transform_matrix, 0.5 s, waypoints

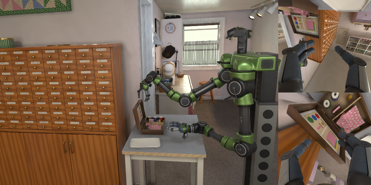R 765 -321 1072, 17 -7 -98, -80 57 -18, 73, tips 0 -45 146, 12 44 147, -12 44 147. L 516 1 941, 94 -35 0, 35 94 0, 53, tips 0 36 145, 12 -35 147, -12 -35 146. Base. Camera 444 1637 1595, 17 -96 -23, -99 -17 -4
right matrix: -0.574 -0.801 0.169 0.765 -0.817 0.572 -0.069 -0.321 -0.042 -0.178 -0.983 1.072; gripper: 0.073; thumb: 0.000 -0.045 0.146; index: 0.012 0.044 0.147; middle: -0.012 0.044 0.147
left matrix: 0.000 0.345 0.939 0.516 0.002 0.939 -0.345 0.001 -1.000 0.002 0.000 0.941; gripper: 0.053; thumb: 0.000 0.036 0.145; index: 0.012 -0.035 0.147; middle: -0.012 -0.035 0.146
base: 0.000 0.000 0.000

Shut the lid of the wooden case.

right matrix: -0.526 -0.830 0.188 0.811 -0.850 0.522 -0.074 -0.324 -0.037 -0.199 -0.979 1.067; thumb: 0.000 -0.046 0.145; index: 0.012 0.044 0.146; middle: -0.012 0.044 0.146
left matrix: -0.001 0.344 0.939 0.516 0.003 0.939 -0.344 0.000 -1.000 0.003 -0.002 0.940; gripper: 0.054; middle: -0.012 -0.035 0.147
